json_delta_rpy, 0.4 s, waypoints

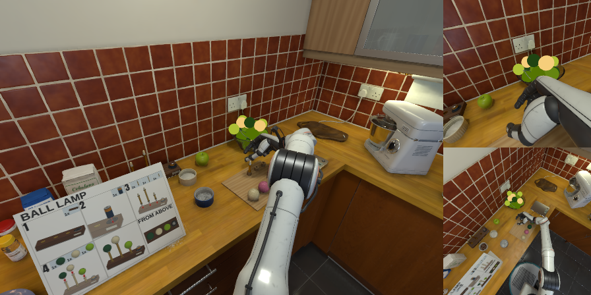R 564 -579 1045, 49 53 -69, 73 -68 0, 24, tips 22 35 176, 22 98 178, 8 62 105, -14 57 94, -30 55 84. Base. Head -42 32. Camera 8 93 1631, 63 -57 -53, -67 -74 0

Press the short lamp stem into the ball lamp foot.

{"arm": {"position": {"x": -43.2, "y": -52.4, "z": -24.8}, "rotation": {"roll": 0.4, "pitch": -0.3, "yaw": -1.0}, "thumb": {"thumb_x": -0.4, "thumb_y": -0.5, "thumb_z": 0.1}, "index": {"index_x": -1.7, "index_y": -0.1, "index_z": 0.0}, "middle": {"middle_x": 0.8, "middle_y": 0.3, "middle_z": -0.4}, "ring": {"ring_x": -0.1, "ring_y": -0.2, "ring_z": -0.1}, "little": {"little_x": 0.2, "little_y": 0.4, "little_z": -0.1}}, "base": {"forward": -0.2, "left": -0.4, "turn_left": 0.0}}
